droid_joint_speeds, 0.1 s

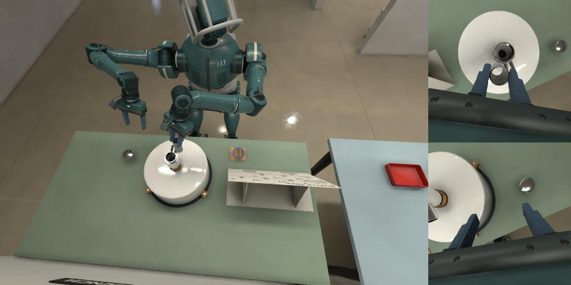R joints 143 72 -123 127 -89 86 66, 407 -317 1006, 40 -10 -91, -24 -97 0, 76. L joints 98 -1 -66 71 -103 97 34, 512 -101 1058, 30 -23 -93, -59 -81 1, 31. Torso joints 300. Base. Camera 881 102 1736, -48 -6 -87, -7 100 -3

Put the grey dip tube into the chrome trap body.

[0.00, 0.01, 0.00, 0.00, -0.01, 0.00, -0.01, 0.31, 0.06, -0.24, -0.04, -0.45, -0.05, -0.09, -0.20, 1.00, 0.000, 0.000, 0.000, 0.00]
